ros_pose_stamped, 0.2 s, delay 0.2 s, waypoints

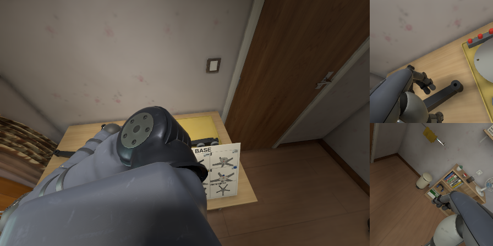R 462 -312 549, 0 0 -100, 100 0 0, 96, tips 15 -12 123, 21 106 124, 4 106 125, -13 107 122, -28 104 102. L -100 605 141, 0 -2 -100, 15 -99 2, 44, tips 15 -17 124, 23 -77 125, 6 -76 125, -10 -40 66, -21 -39 59. Base. Head 72 48. Camera 75 75 786, 21 63 -74, 95 -32 0
right_pose: {position: {x: 0.4622, y: -0.3117, z: 0.5492}, orientation: {x: 0.707, y: 0.707, z: 0.000, w: 0.000}}
right_gripper: {position: 0.0960}
right_thumb: {thumb_x: 0.0149, thumb_y: -0.0120, thumb_z: 0.1231}
right_index: {index_x: 0.0211, index_y: 0.1056, index_z: 0.1242}
right_middle: {middle_x: 0.0039, middle_y: 0.1063, middle_z: 0.1253}
right_ring: {ring_x: -0.0125, ring_y: 0.1067, ring_z: 0.1216}
right_little: {little_x: -0.0282, little_y: 0.1044, little_z: 0.1022}
left_pose: {position: {x: -0.0996, y: 0.6055, z: 0.1411}, orientation: {x: 0.997, y: 0.077, z: 0.000, w: 0.011}}
left_gripper: {position: 0.0442}
left_thumb: {thumb_x: 0.0151, thumb_y: -0.0171, thumb_z: 0.1244}
left_index: {index_x: 0.0233, index_y: -0.0767, index_z: 0.1253}
left_middle: {middle_x: 0.0063, middle_y: -0.0759, middle_z: 0.1251}
left_ring: {ring_x: -0.0096, ring_y: -0.0399, ring_z: 0.0656}
left_little: {little_x: -0.0210, little_y: -0.0392, little_z: 0.0595}
base: {forward: 0.0000, left: 0.0000, turn_left: 0.000}
head: {pan: 1.250, tilt: 0.838}

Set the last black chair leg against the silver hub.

right_pose: {position: {x: 0.4624, y: -0.3119, z: 0.5489}, orientation: {x: 0.707, y: 0.707, z: 0.000, w: 0.000}}
left_pose: {position: {x: 0.0158, y: 0.5897, z: 0.1635}, orientation: {x: 1.000, y: -0.003, z: -0.002, w: 0.019}}
left_gripper: {position: 0.0421}
left_thumb: {thumb_x: 0.0154, thumb_y: -0.0178, thumb_z: 0.1241}
left_index: {index_x: 0.0232, index_y: -0.0754, index_z: 0.1250}
left_middle: {middle_x: 0.0063, middle_y: -0.0750, middle_z: 0.1248}
left_ring: {ring_x: -0.0097, ring_y: -0.0407, ring_z: 0.0652}
left_little: {little_x: -0.0213, little_y: -0.0391, little_z: 0.0602}
base: {forward: 0.0009, left: 0.0001, turn_left: 0.000}
